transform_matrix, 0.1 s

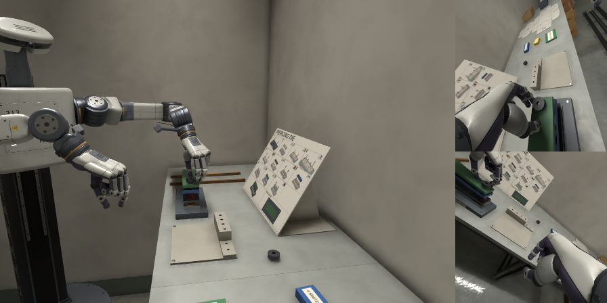R 586 48 939, 3 4 -100, 62 78 5, 8, tips 15 30 124, 15 63 125, 7 43 74, -10 40 66, -22 39 59. L 494 378 909, 0 0 -100, -99 13 0, 34, tips 15 -22 124, 23 -71 125, 6 -71 125, -10 -40 66, -22 -39 60. Base. Camera 1227 -228 1209, -67 71 -22, 73 69 0
right matrix: -0.784 0.620 0.028 0.586 0.621 0.783 0.036 0.048 0.000 0.046 -0.999 0.939; gripper: 0.008; thumb: 0.015 0.030 0.124; index: 0.015 0.063 0.125; middle: 0.007 0.043 0.074; ring: -0.010 0.040 0.066; little: -0.022 0.039 0.059
left matrix: -0.126 -0.992 -0.001 0.494 -0.992 0.126 0.002 0.378 -0.001 0.001 -1.000 0.909; gripper: 0.034; thumb: 0.015 -0.022 0.124; index: 0.023 -0.071 0.125; middle: 0.006 -0.071 0.125; ring: -0.010 -0.040 0.066; little: -0.022 -0.039 0.060
base: 0.000 0.000 0.000

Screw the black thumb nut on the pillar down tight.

right matrix: -0.784 0.620 0.028 0.586 0.621 0.783 0.037 0.047 0.001 0.046 -0.999 0.939; thumb: 0.015 0.029 0.124; index: 0.015 0.064 0.125; middle: 0.007 0.043 0.073; ring: -0.010 0.040 0.065; little: -0.021 0.040 0.059
left matrix: -0.127 -0.992 -0.001 0.489 -0.992 0.127 0.002 0.342 -0.002 0.001 -1.000 0.910; middle: 0.006 -0.072 0.125; little: -0.021 -0.039 0.059
base: 0.000 0.000 -0.001
